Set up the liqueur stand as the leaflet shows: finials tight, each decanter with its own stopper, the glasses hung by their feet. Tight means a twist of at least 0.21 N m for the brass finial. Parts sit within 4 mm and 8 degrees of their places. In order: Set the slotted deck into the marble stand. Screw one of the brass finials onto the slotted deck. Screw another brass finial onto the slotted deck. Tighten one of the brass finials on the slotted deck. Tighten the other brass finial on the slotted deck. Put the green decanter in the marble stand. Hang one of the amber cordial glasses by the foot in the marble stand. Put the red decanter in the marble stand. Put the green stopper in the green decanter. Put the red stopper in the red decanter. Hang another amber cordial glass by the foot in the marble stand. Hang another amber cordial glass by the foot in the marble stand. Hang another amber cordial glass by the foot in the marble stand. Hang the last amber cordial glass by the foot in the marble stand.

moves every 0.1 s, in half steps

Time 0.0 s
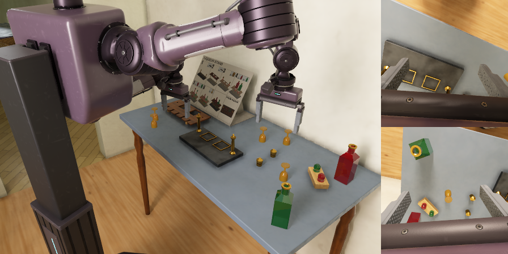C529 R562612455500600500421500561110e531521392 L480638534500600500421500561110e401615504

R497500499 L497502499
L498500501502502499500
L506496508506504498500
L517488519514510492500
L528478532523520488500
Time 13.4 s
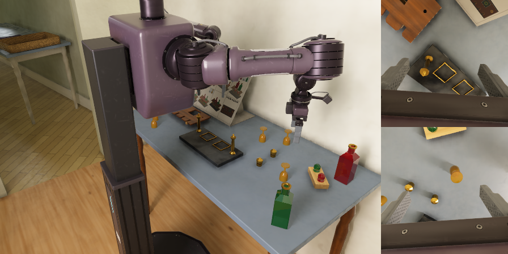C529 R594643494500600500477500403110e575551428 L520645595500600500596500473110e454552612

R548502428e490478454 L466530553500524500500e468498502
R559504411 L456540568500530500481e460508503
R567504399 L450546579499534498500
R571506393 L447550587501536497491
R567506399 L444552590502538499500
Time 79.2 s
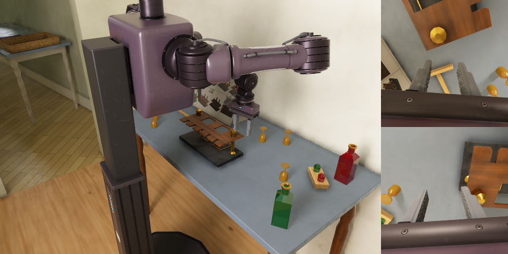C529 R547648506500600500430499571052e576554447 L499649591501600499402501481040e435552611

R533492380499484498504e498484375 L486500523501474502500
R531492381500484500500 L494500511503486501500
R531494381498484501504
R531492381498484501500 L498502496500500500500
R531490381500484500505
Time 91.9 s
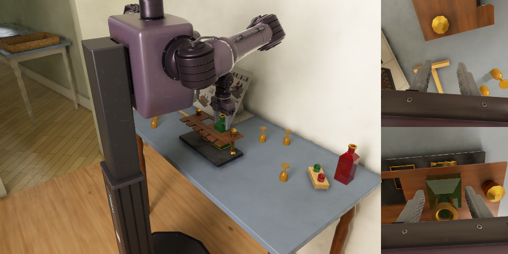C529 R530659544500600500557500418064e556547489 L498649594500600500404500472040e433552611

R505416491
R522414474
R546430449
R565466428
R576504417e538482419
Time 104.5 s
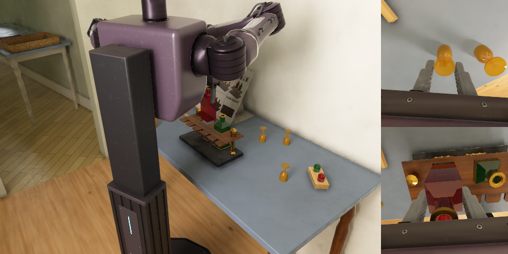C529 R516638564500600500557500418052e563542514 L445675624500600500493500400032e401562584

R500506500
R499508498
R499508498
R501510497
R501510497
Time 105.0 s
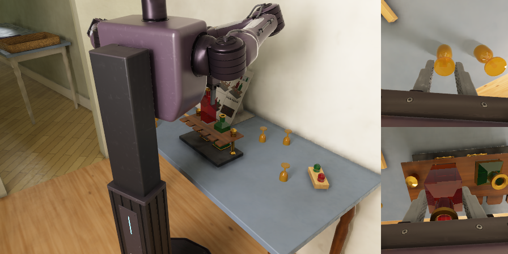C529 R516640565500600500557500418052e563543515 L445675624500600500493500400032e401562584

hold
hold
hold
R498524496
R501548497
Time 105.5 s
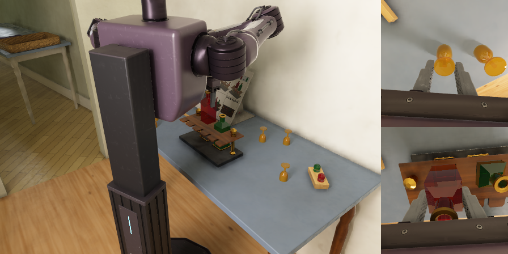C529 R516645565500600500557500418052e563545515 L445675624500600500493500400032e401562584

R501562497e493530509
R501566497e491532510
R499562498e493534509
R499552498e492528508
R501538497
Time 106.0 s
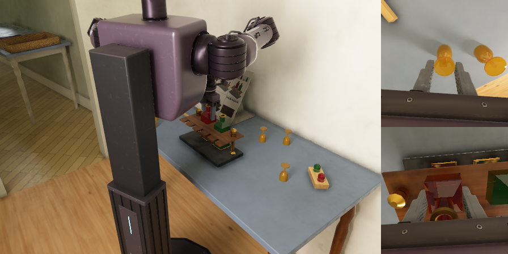C529 R516660565500600500557500418052e560554518 L445675624500600500493500400032e401562584

R500522496
R499508498
hold
hold
R501502497501500502512
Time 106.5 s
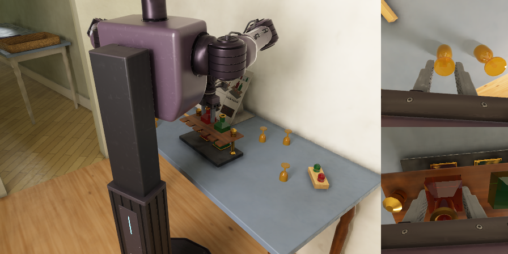C529 R516663565500600500557500418052e560556518 L445675624500600500493500400032e401562584

hold
hold
hold
R500498500
R499478498
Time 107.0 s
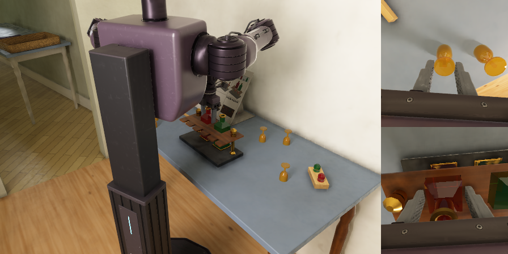C529 R516662565499600500557501418064e560556518 L445675624500600500493500400032e401562584

R501454497
R505426496
R511410489
R537418470500496500500
R568442450499492498497e557452444
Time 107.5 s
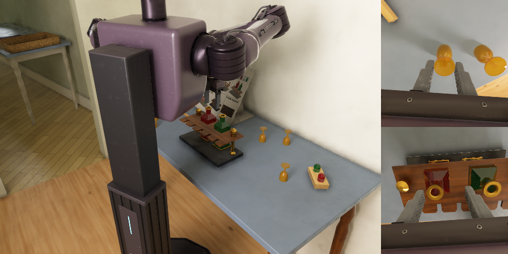C529 R522641561500600501559501419064e567544512 L445675624500600500493500400032e401562584

R589480438499490498500e565470432
R596514433498490501500e567492427
R597530430498490501500
R597532430500490500500
R597532430500488500496
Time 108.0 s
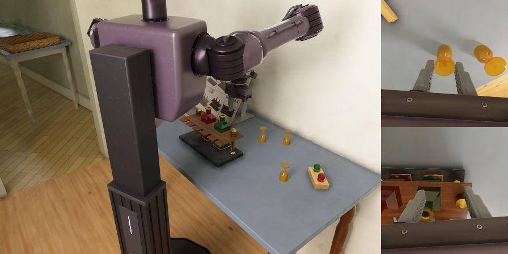C529 R548646542500600500567501425057e585542491 L445675624500600500493500400032e401562584

R597532430500488500494
R597532430499490498500
R595532431499490498500e536532403
R596532433500490500500e530548395
R597532430500490500497e518538402
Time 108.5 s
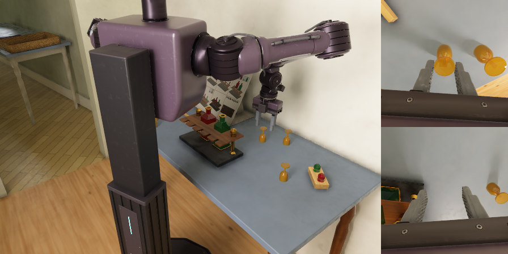C529 R576654524499600500574501433052e596549465 L445675624500600500493500400032e401562584

R597532430499488498500e510532407
R596532433499488498500e503526419
R595532431499490498500
R596532433500490500496e496518437
R595534431500490500500
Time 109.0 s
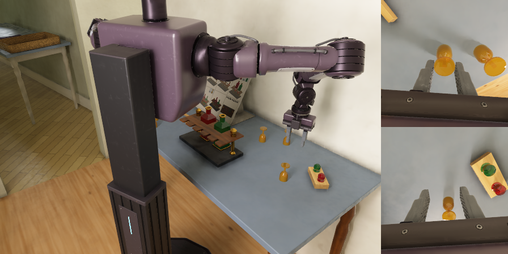C529 R603663505499600500581500441048e596556443 L445675624500600500493500400032e401562584

R594532433501490497500
R584534442501490497500
R566538451500492500500
R538538471500494500500
R514534488
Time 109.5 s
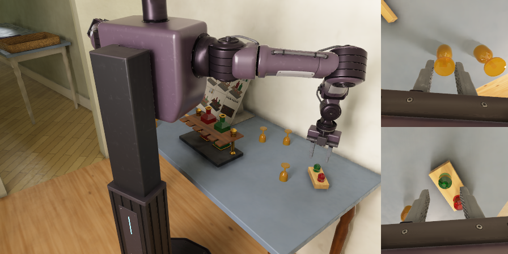C529 R620673493500600500585501447048e595560437 L445675624500600500493500400032e400562584

R503520497
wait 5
R498500501
hold
hold
hold
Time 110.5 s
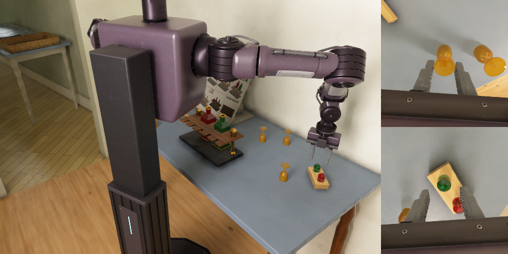C529 R621674493500600500585500447048e596560438 L445675624500600500493500400032e400562584

R498524501
R500548504
R501550502
R500540500
R499524498
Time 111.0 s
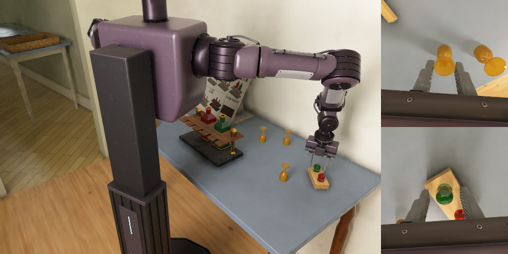C529 R621684494500600500585500447048e596564444 L445675624500600500493500400032e400562584

hold
hold
R500500500500500500460
R500502500500500500460
R497502499500500500460
hold
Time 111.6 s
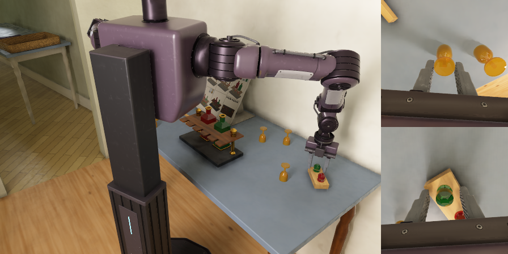C529 R621685494500600500585500447041e596564445 L445675624500600500493500400032e400562584

R499500498500500500460
hold
hold
hold
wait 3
R497482499
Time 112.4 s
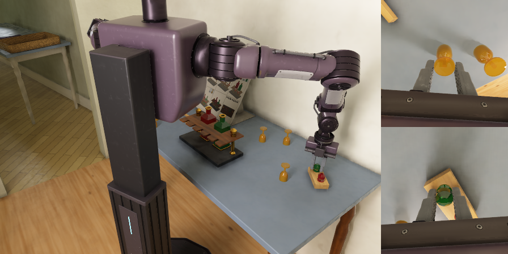C529 R621685494500600500585500447025e596564445 L445675624500600500493500400032e400562584

R494462502
R475452512
R450452525
R425452539
R410452550
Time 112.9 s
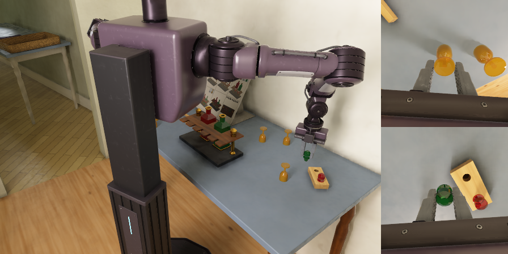C529 R611672499500600500585500447025e596560440 L445675624500600500493500400032e400562584

R404452555
R403454553
R403454553
R403454553
R401454554
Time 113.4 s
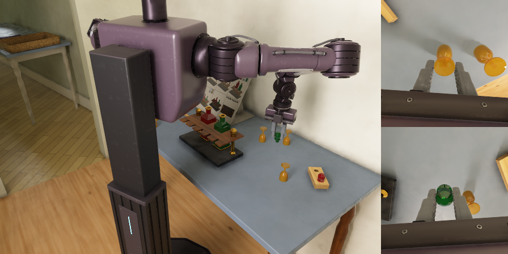C529 R581657516500600500585500447025e597558449 L445675624500600500493500400032e400562584

R401456554
R403456553e495482582
R403454553e491468588
R403454553e478454600
R401456554e467444604
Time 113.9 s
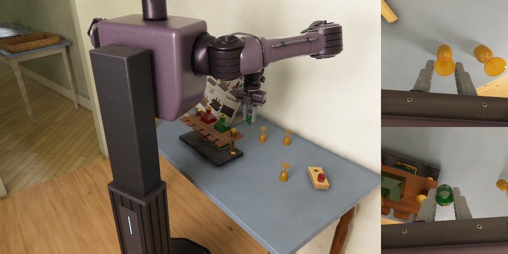C529 R554644531500600500585500447025e595551472 L445675624500600500493500400032e401562584

R404456555e460442597
R405456552e447440593
R413470547e445452581
R425486539e452478567
R455508523e472504542
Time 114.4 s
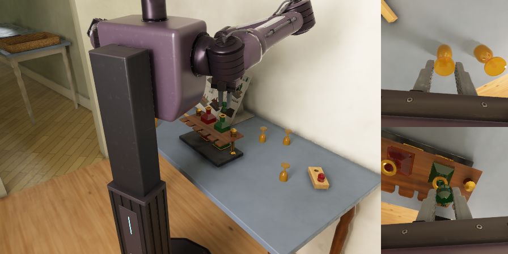C529 R531636544500600500585500447025e581538496 L445675624500600500493500400032e401562584

R486524508e489514520
R499522498
hold
hold
hold
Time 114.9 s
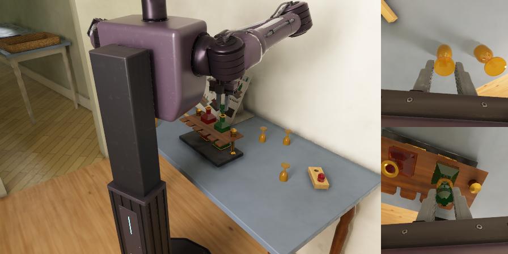C529 R530639544500600500585500447025e580540499 L445675624500600500493500400032e401562584

hold
hold
R503502497
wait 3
R499502498
R497506499
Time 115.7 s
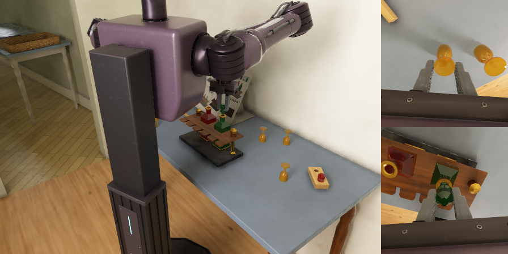C529 R530640544500600500585500447025e580540498 L445675624500600500493500400032e401562584

R497508499
R499510498
R501512497
R501512497
R499512498
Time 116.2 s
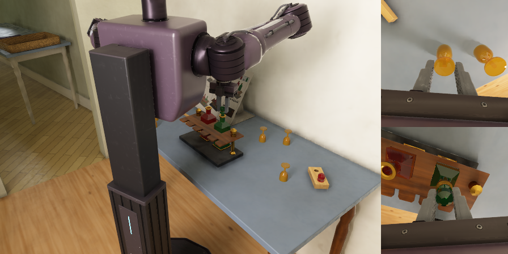C529 R530642544500600500585500447025e580542499 L445675624500600500493500400032e401562584

R499512498
R499512498
R499512498
R499510498
hold
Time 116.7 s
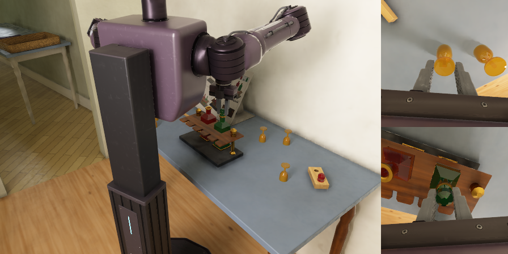C529 R530645544500600500585500447025e579544500 L445675624500600500493500400032e401562584

hold
R501502497500500500515
hold
hold
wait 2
R499500498
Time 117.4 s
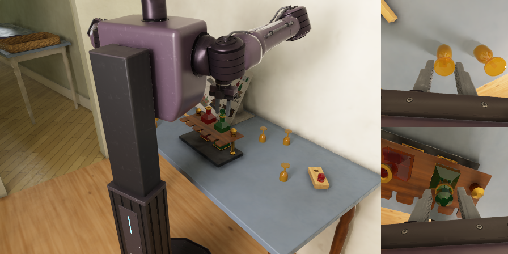C529 R530645544500600500585500447040e580544500 L445675624500600500493500400032e401562584

R499496498
R499478498
R504460494
R531456474
R562464451
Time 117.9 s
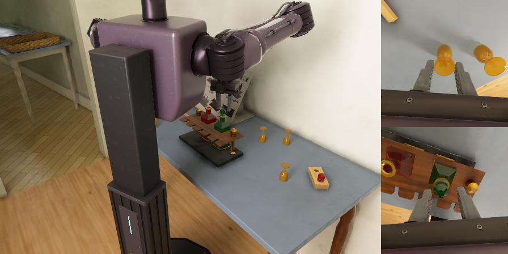C529 R533638542500600500585500447040e582540495 L445675624500600500493500400032e401562584

R586482435e549484404
R595502426500500500503e548496391
R594518424e541512390
R594528424e532522389
R593536427e523526393
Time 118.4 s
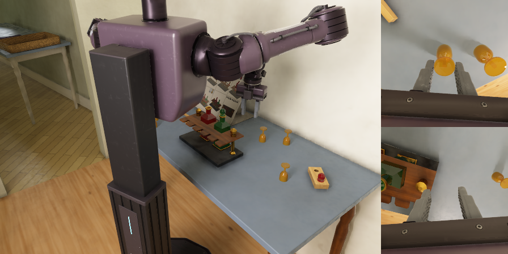C529 R558638523500600500585501447043e594541466 L445675624500600500493500400032e401562584

R594544429e514528397
R592548430e506544400
R590546430e499550403
R590546429e491546411
R590548429499500498503e486542419
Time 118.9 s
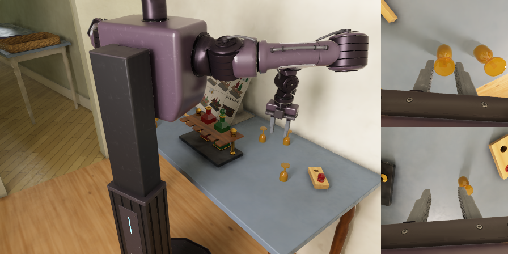C529 R584651504499600500585501447043e595552438 L445675624500600500493500400032e401562584

R591548428e484532429
R592546430
R590546430
R587548432
R577550440
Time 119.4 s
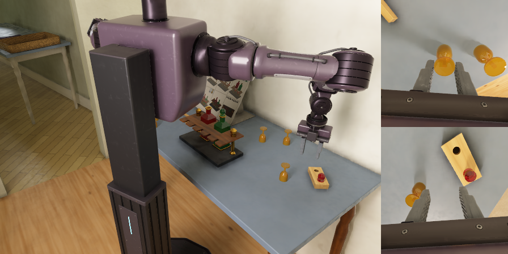C529 R610664485500600500585500447046e591558424 L445675624500600500493500400032e401562584

R562550451
R537544470
R514534488
R503520497
hold
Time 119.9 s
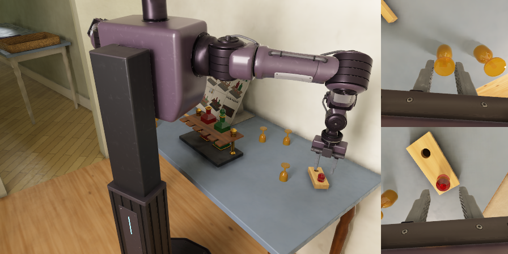C529 R619674478500600500585500447046e592560426 L445675624500600500493500400032e401562584

hold
hold
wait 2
R496500500
hold
hold
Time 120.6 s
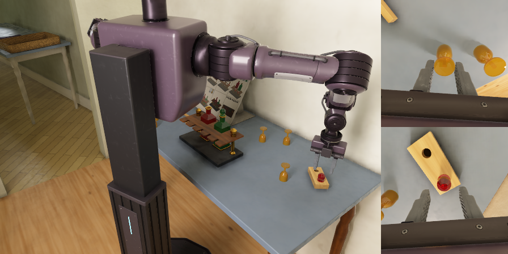C529 R619674478500600500585500447046e592560425 L445675624500600500493500400032e401562584

hold
R501524502
R502546506
R502550504
R499540503502500499500
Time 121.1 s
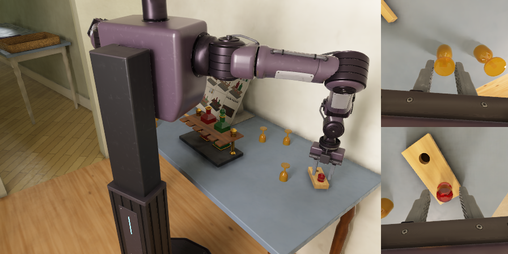C529 R619683479500600500585500447046e594561431 L445675624500600500493500400032e401562584

R497524499
hold
hold
R499500498500500500460
R500500500500500500460
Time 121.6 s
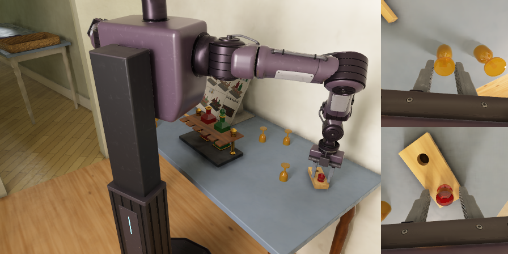C529 R619684479500600500585500447046e594562432 L445675624500600500493500400032e401562584

R500502500500500500460
R499502498500500500460
R499502498500500500471
hold
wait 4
R497482499
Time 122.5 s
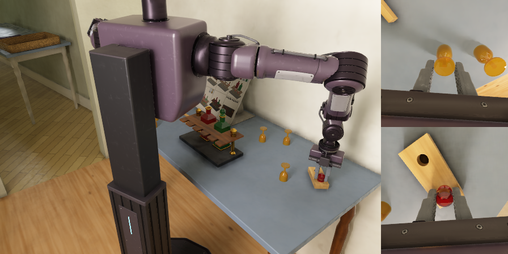C529 R619685479500600500585500447025e594562433 L445675624500600500493500400032e401562584

R493462503
R477454523
R455454544
R437456563
R423460577
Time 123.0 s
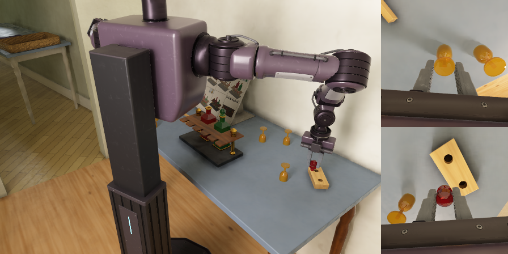C529 R610673488500600500585500447025e593560430 L445675624500600500493500400032e401562584

R418462584
R418464584
R417464582
R417464582
R417462582
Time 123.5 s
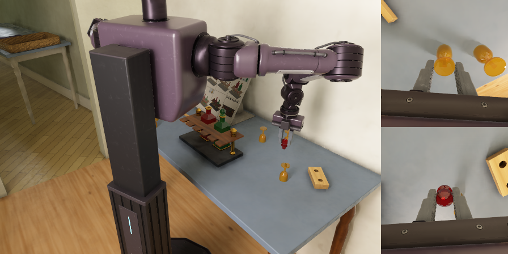C529 R588662511500600500585500447025e597559446 L445675624500600500493500400032e401562584

R418462584e503488592
R418464584e497486598
R419464583e491490599
R419464581e480492599
R417464582e470478605
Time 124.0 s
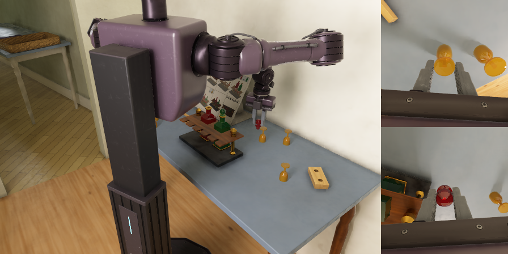C529 R565651534500600500585500447025e595556473 L445675624500600500493500400032e401562584

R412462580e458450608
R412462575e449446601
R407462568e442454591
R401464560e435464585
R397464553e433468575
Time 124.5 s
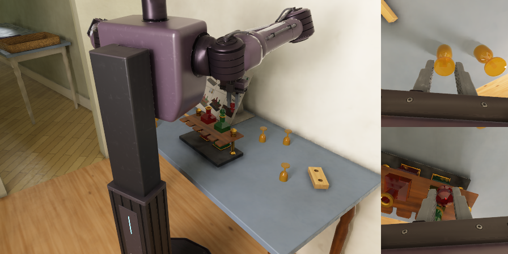C529 R539641554500600500585500447025e580544500 L445675624500600500493500400032e401562584

R394466548e425468570
R403478542e427478560
R419494533
R451514518
R485526506
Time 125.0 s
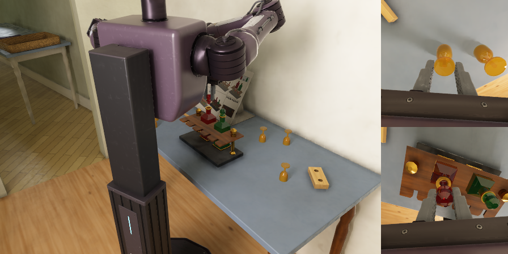C529 R517636565500600500585500447025e563541514 L445675624500600500493500400032e400562584

R500520500
hold
hold
hold
hold
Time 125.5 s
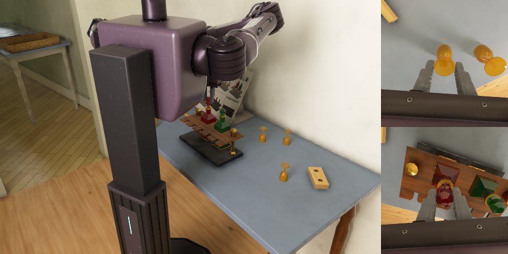C529 R516639565500600500585500447025e562542515 L445675624500600500493500400032e401562584

hold
R503502497
R504502494
hold
hold
hold
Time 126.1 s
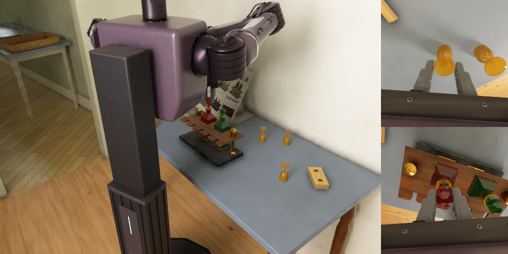C529 R516640565500600500585500447025e563542515 L445675624500600500493500400032e401562584

R500502500
R498506501
R497508499
R499510498
R501512497
